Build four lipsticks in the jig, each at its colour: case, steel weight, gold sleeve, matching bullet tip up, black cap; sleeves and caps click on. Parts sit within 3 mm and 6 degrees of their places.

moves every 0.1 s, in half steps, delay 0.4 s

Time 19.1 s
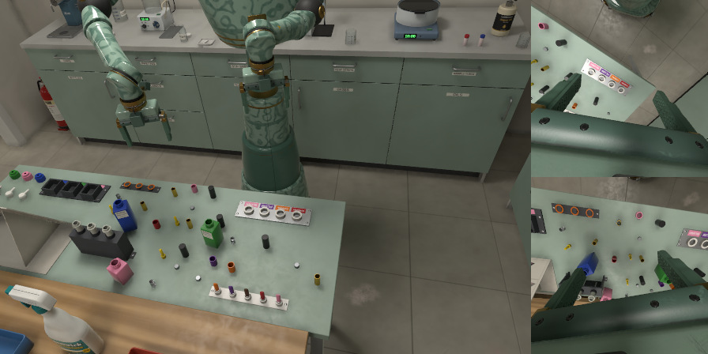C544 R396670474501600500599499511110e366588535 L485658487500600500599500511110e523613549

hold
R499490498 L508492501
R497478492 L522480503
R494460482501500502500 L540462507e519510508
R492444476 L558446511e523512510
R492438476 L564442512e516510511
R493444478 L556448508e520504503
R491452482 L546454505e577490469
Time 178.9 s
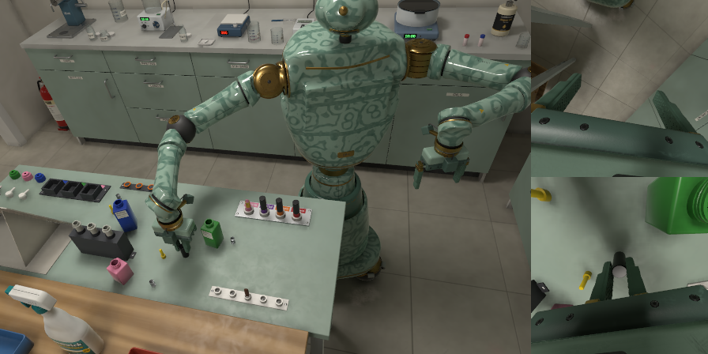C544 R415731417500600500597500476020e416671489 L606708446500600500599500511110e669651481

R527400522
R540406533
R556424545
R570444557
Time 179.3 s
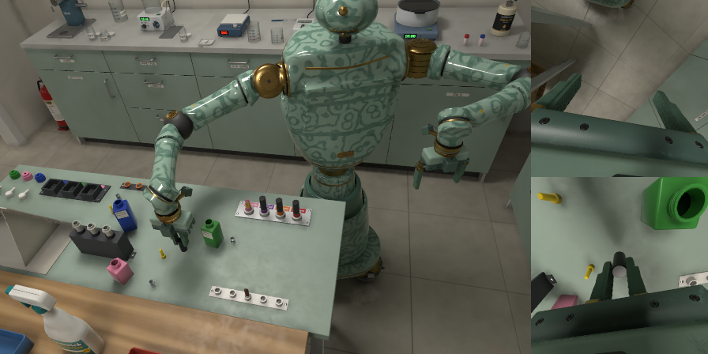C544 R416723417500600500597500476020e415668489 L606708446500600500599500511110e669651481

R582468566
R587488569
R589504571500500497500
R589512571
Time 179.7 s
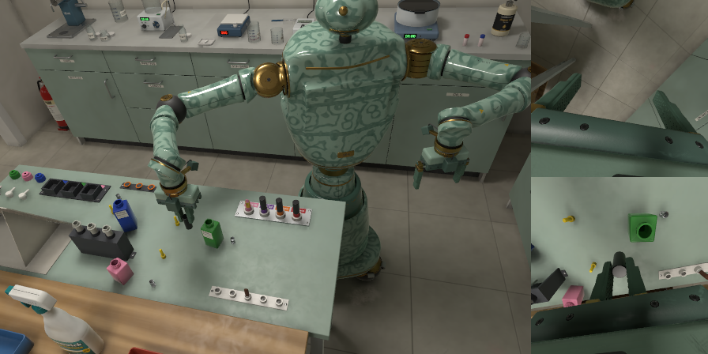C544 R425703425499600500597501476020e412656495 L606708446500600500599500511110e669651481

R589518571
R586524568
R578528561
R566532551
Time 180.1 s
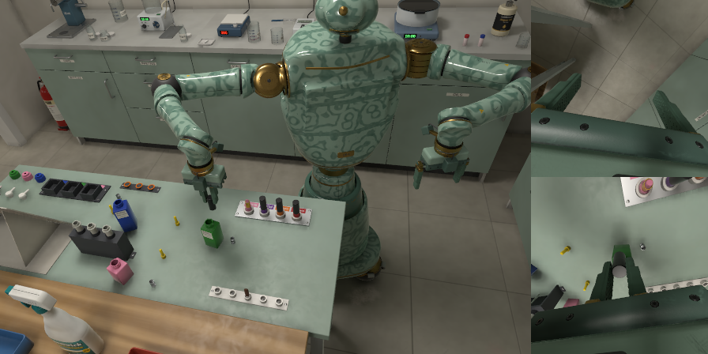C544 R442701439499600500597501476020e410643503 L606708446500600500599500512110e669651481

R546532535
R526528521
R512516509
hold
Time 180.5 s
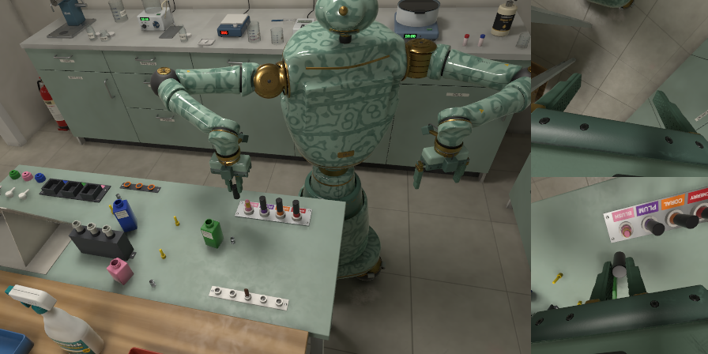C544 R459706452500600500597500476020e410639505 L606708446500600500599500512110e669651481

hold
hold
R500512500
R500524500
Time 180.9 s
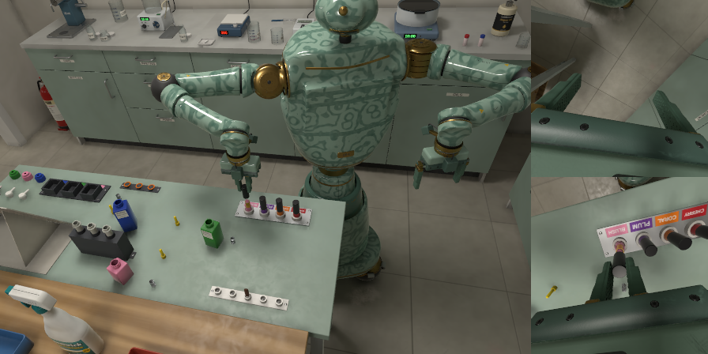C544 R464711456500600500597500476020e410642503 L606708446500600500599500511110e669651481

R500526500
R498520501
R498516501
R500514500
R500518500
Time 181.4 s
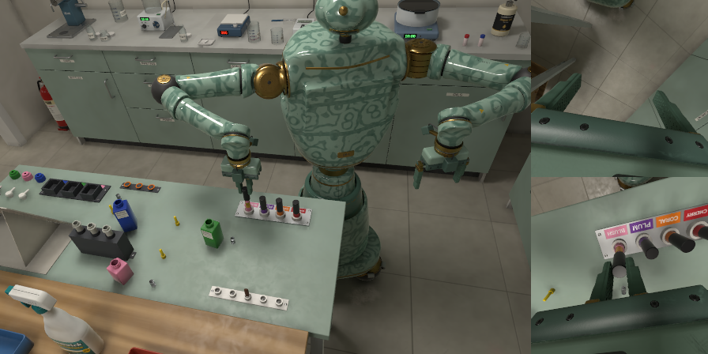C544 R464714456500600500597500476020e410644502 L606708446500600500599500511110e669651481

R500522500
R500522500
R501518502
R500516503
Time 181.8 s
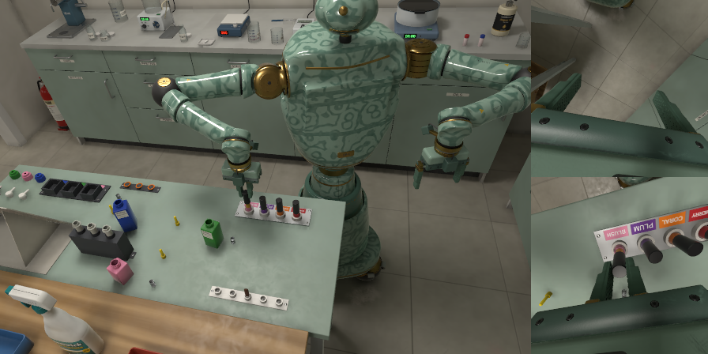C544 R463718456500600500597500476020e410645502 L606708446500600500599500512110e669651481

R500514500
R500518500
R498522501
R498522501
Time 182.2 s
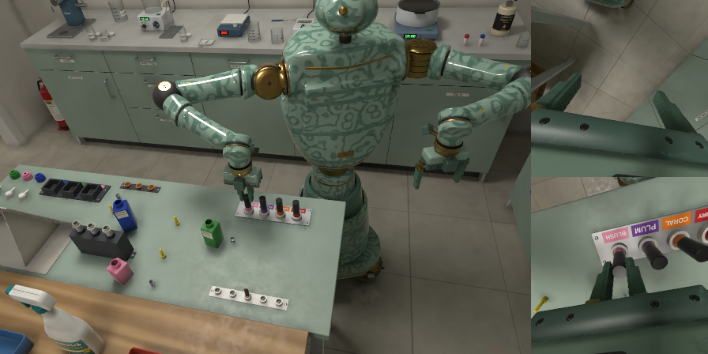C544 R464722456500600500597500476020e410648501 L606708446500600500599500511110e669651481

hold
R500512500
R500504500
R500496500
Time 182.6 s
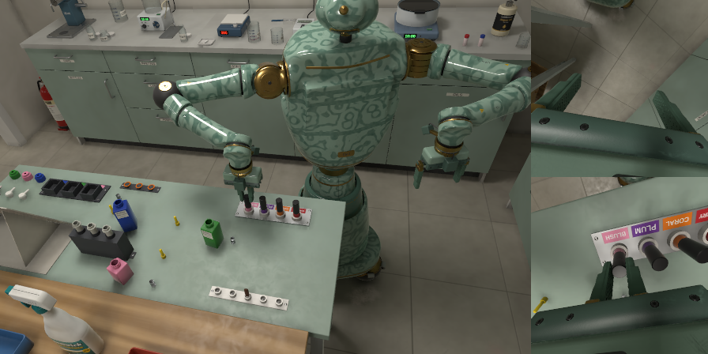C544 R464722456500600500597500476020e410648501 L606708446500600500599500511110e669651481

R500488500
hold
hold
R498498501
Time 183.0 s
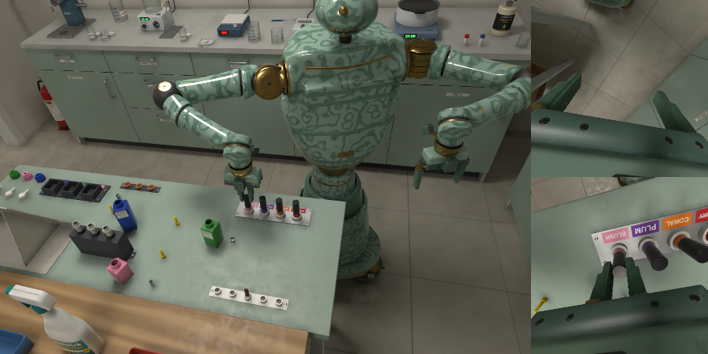C544 R464722456500600500597500476020e410648501 L606708446500600500599500511110e669651481

hold
hold
hold
R501504502
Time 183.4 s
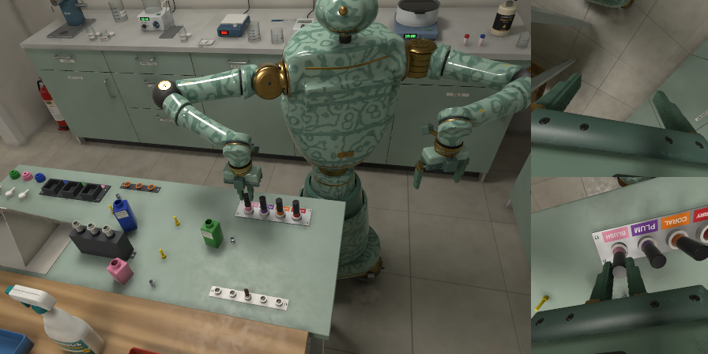C544 R464721456500600500597500476020e410647501 L606708446500600500599500511110e669651481

R500508500500500500510
R500508500
R500502500
hold
hold
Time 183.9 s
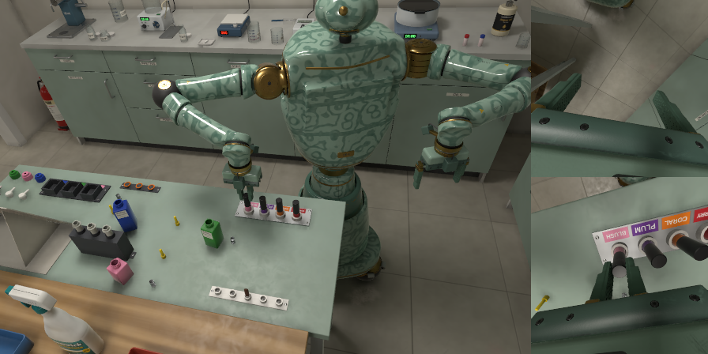C544 R463721456500600500597500476020e410647501 L606708446500600500599500512110e669651481

hold
R500484500
R501466502500500500530
R501442502
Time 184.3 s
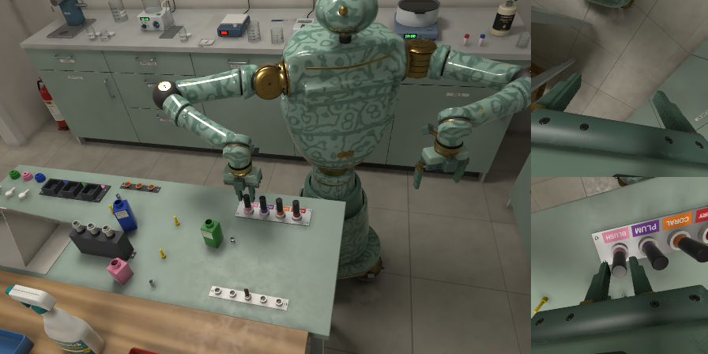C544 R463722456500600500597500476030e410648501 L606708446500600500599500512110e669651481

R500426500
R500416500e501474514
R501420502e500480513
R500436500e500488507
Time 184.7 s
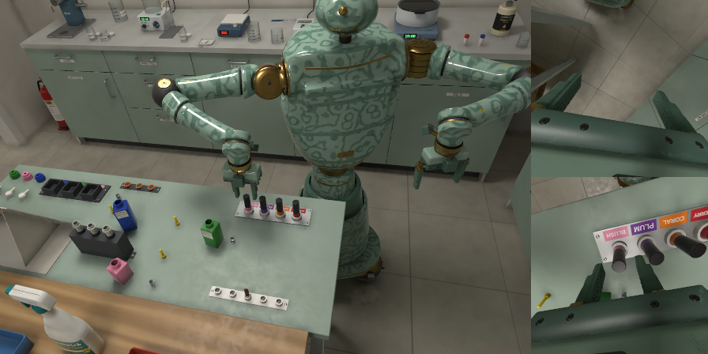C544 R463717456500600500597500476060e410646502 L606708446500600500599500512110e669651481

R498456501e501492504
R500480500
R500492500
hold
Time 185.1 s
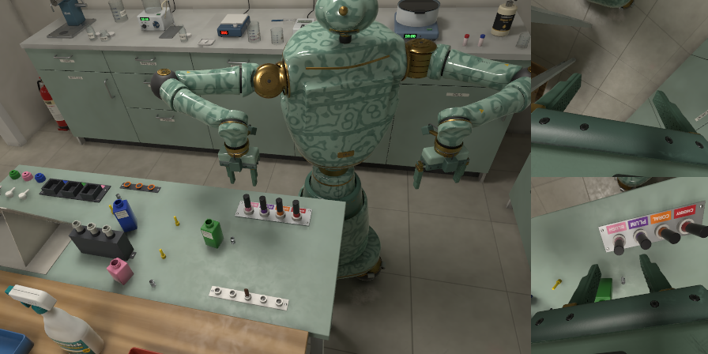C544 R464701456500600500597500476060e410640504 L606708446500600500599500512110e669651481

hold
hold
hold
hold
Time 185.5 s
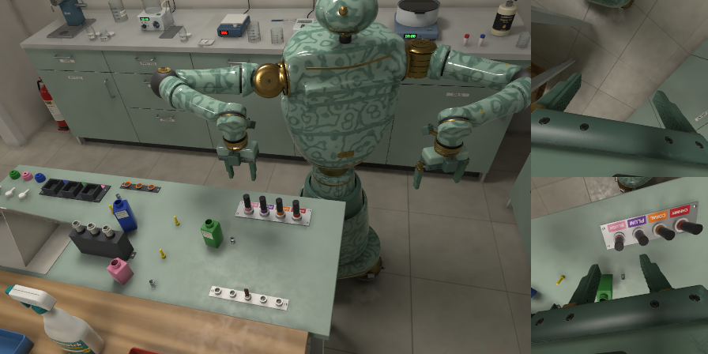C544 R464697456500600500597500476060e410639505 L606708446500600500599500511110e669651481

hold
hold
hold
hold
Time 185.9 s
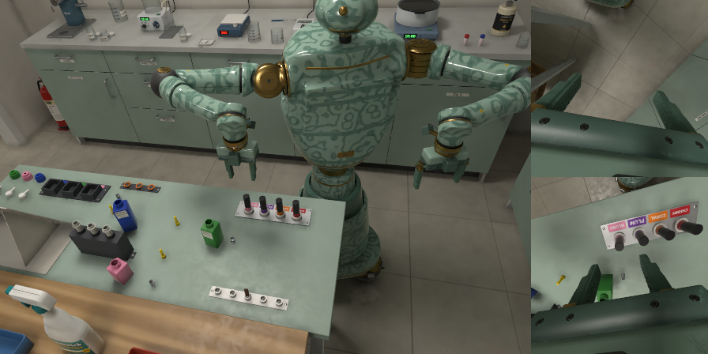C544 R463697456500600500597500476060e410639505 L606708446500600500599500511110e669651481

hold
hold
hold
hold
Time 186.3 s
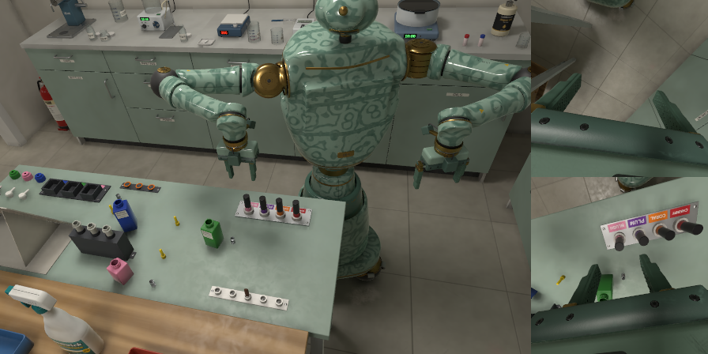C544 R463697456500600500597500476060e410639505 L606708446500600500599500511110e669651481

done
